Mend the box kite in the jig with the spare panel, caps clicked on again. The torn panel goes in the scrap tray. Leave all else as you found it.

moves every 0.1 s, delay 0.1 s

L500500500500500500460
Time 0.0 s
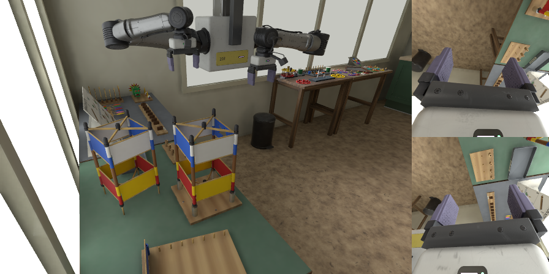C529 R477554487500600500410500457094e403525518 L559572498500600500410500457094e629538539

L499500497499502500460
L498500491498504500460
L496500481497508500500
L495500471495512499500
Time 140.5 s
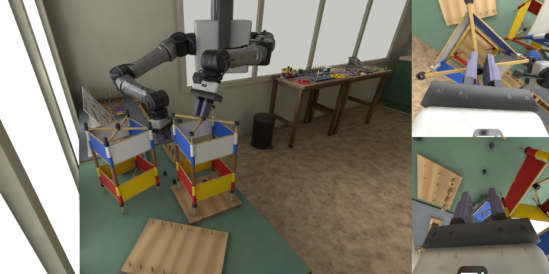C529 R455628463509600497459501409032e400574528 L494579424473588462418499557014e556541506

R517547473498503498500
R514548478498503498500
R510547484498503498500
R505536491498502498500 L500500500
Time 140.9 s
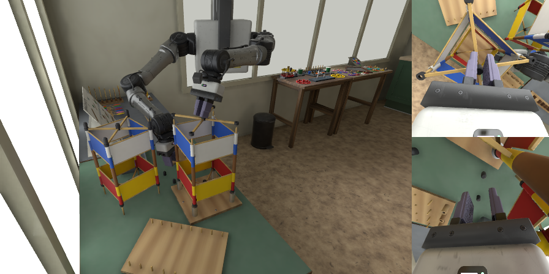C529 R462648451512599494455500411032e414584521 L494579424473588462418499557014e556541506

R501523496
R499511498499501499500
hold
hold
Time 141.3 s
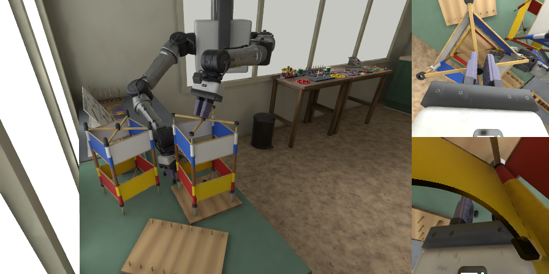C529 R463659449514599493453500412032e419589521 L494579424473588462418499557014e556541506

hold
L500504500
L500508500500501500500
L500510500
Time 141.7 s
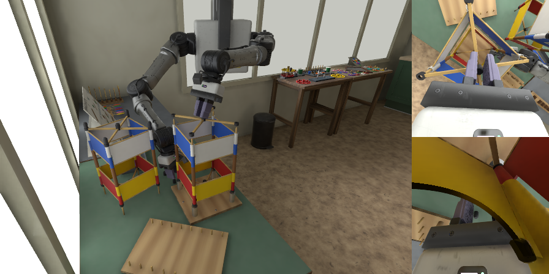C529 R463659449514599492453500412032e419589521 L494579424472588462418499557014e556542506

L500509500
L501509500
L500509500
L500510500
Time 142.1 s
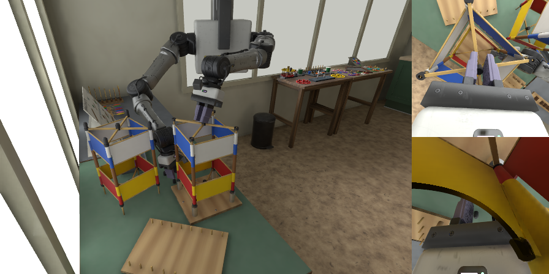C529 R463659449514599492453500412032e419589521 L494584424472588462419499558014e557544506

L500509500
L500505500
hold
L500501500
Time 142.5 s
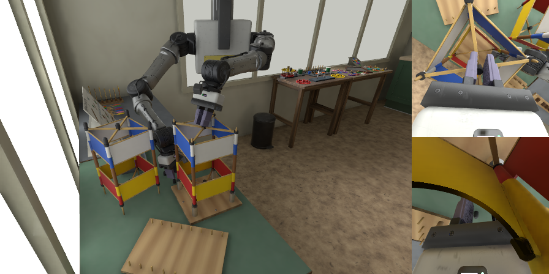C529 R463659449514599492453500412032e419589521 L494587424472588462419499558014e557546506

hold
L500501501501500500518
hold
L500500500500500500500
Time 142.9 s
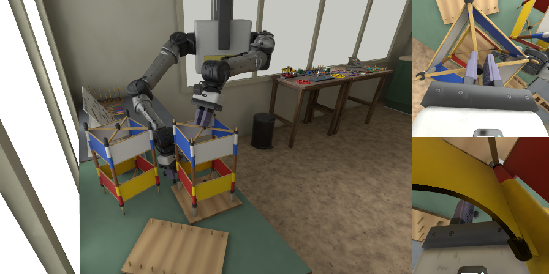C529 R463659449514599492453500412032e419589521 L494587424472589463419499558014e556546506

hold
hold
hold
L500499500
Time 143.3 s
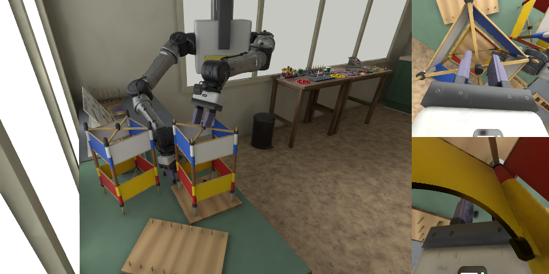C529 R463659449514599492453500412032e419589521 L494587424473588462419499558032e556546506

L500493500
L500485501
L500479509500501500500
L500479521500502500500
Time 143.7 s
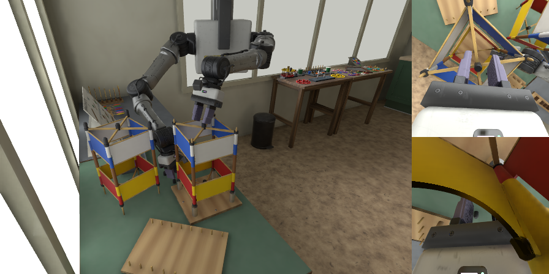C529 R463659449514599492453500412032e419589521 L494583425472588462419499558032e557544506

L501487535500504500500e543489492
L500495546501506499500
L500502553501506499500
L499504556501507499500
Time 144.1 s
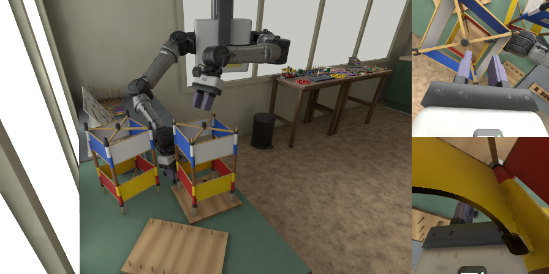C529 R464659449514599492453500412032e420588521 L494578440471589464423500563032e573540504

L500512555501508499500e528500500
L500522551501509499500
L500535543502510499500
L499544533502509500500
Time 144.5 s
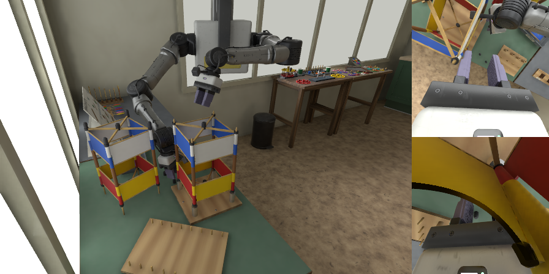C529 R464659449514599492453500412032e419589521 L494584463468589468431501572032e586541503

L499552522501508500500
L499555514501508499500e500528502
L499557508501507499500
L499556503500506499500
